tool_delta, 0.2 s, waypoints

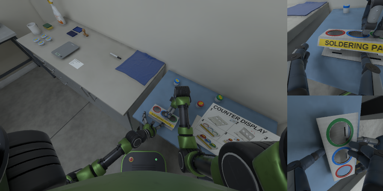R 182 791 313, -32 85 -42, -52 -53 -68, 54, tips 0 -32 136, 12 40 138, -12 38 138. L 70 797 285, 28 46 84, 90 18 -39, 126, tips 0 77 145, 12 -74 147, -12 -74 147. Base. Camera 829, 0 86 51, 100 0 0

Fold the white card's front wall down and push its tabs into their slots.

R500500502506500500498t500497500i500495499m500499500 L488493481500500500500t500499500i500500500m500500500 B500500500
